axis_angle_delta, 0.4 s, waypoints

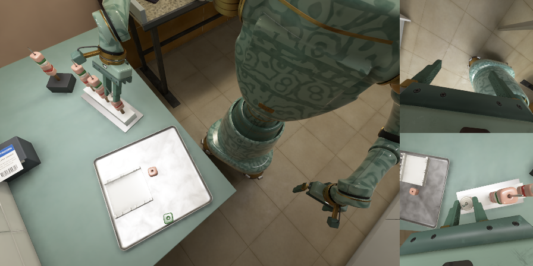R 446 -438 901, 44 -4 -90, -9 -100 0, 29. L 305 323 673, 0 0 -100, 0 -100 0, 110. Base. Camera 606 -28 1413, -37 -19 -91, -54 84 5

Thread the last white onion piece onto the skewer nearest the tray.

right position: -0.1 0.0 -0.9; rotation: 0.27 0.96 -0.05 0.5; gripper: 2.3
left position: 0.0 0.0 0.0
base: 0.0 0.0 0.0
